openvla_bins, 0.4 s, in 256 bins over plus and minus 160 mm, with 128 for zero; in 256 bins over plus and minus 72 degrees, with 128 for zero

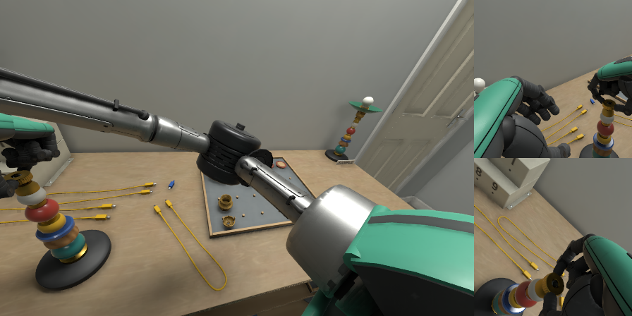R -339 38 270, -15 82 55, -39 -56 74, 13, tips 17 27 107, 18 65 108, 6 45 63, -10 43 56, -22 42 51. L -476 -4 148, 45 60 66, -5 75 -66, 39, tips 15 -20 124, 21 -74 125, 4 -74 125, -12 -75 122, -27 -77 109. Base. Head -41 24. Camera 475, 15 -82 -55

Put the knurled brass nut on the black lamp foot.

129 131 129 119 188 167 0 128 128 128 128 128 128 128 128 128 128 128 128 128 128 128 128 128 128 128 128 128 104 128 128 128 128 128 128 128 128 128 128 128 128 128 128 128 128 128 128 128 128
